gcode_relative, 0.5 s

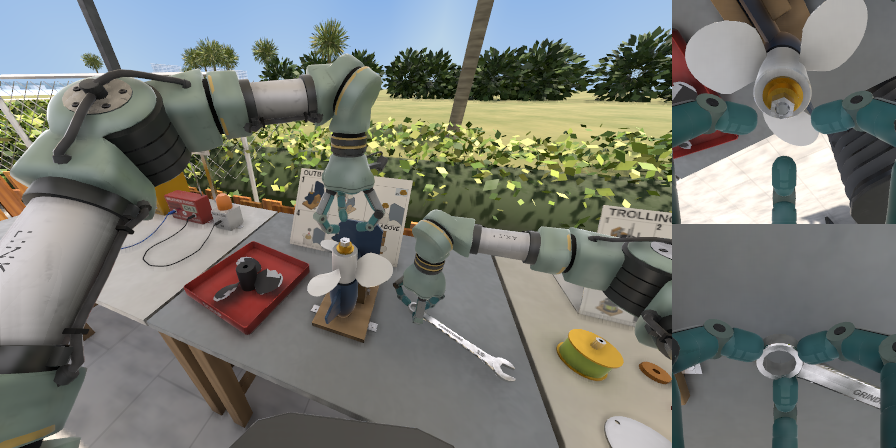R 509 -156 48, 0 0 -100, -67 -74 0, 26, tips 0 -23 131, 16 9 132, -17 11 132. L 503 26 291, 0 0 -100, -26 -96 0, 40, tips 0 28 132, 24 -14 133, -25 -14 132. Base. Camera 116 8 535, 85 9 -52, 10 -100 0

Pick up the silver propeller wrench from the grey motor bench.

T1 G91 G1 X8.7 Y-26.2 Z49.2 A0.3 B-0.1 C-9.7 S10.6
T2 G91 G1 X0.1 Y0.2 Z11.8 A0.0 B-0.4 C24.7 S45.4
T2 M100 (thumb) 0.0 3.1 0.0
T2 M100 (index) 2.7 -0.9 -0.1
T2 M100 (middle) -1.4 -1.7 0.1
